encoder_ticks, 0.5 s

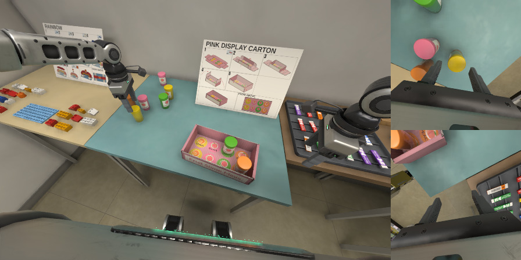R joints 101 78 -109 125 87 -82 -18, 339 -317 128, 0 0 -100, 90 -43 0, 73. L joints 102 44 -124 73 107 -69 -58, 528 331 101, -1 0 -100, -99 -16 1, 65. Torso joints 417. Base. Head 6 52. Camera 115 8 483, 61 6 -79, 10 -99 0
3192,2940,809,3470,3034,1118,1841,73,3213,2550,636,2875,3266,1257,1385,65,417,0,0,2048,2115,2640

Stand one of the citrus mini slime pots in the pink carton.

3192,2939,809,3469,3035,1118,1841,73,3173,2542,639,2861,3255,1286,1386,43,417,0,0,2048,2116,2640
